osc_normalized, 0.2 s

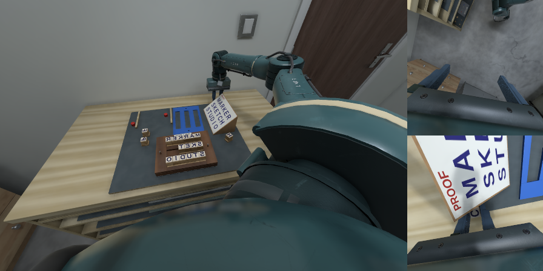R 486 -580 34, 1 0 -100, 58 82 0, 23. L 349 430 147, 1 -1 -100, -95 30 -1, 110. Base. Head -46 46. Camera 85 -58 434, 48 -50 -72, -72 -69 0

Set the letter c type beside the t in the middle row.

[0.000, 0.000, 0.000, 0.000, 0.000, 0.000, 1.00, 0.000, 0.000, 0.000, 0.000, 0.000, 0.000, -1.00, 0.000, 0.000, 0.000, 0.000, 0.000]
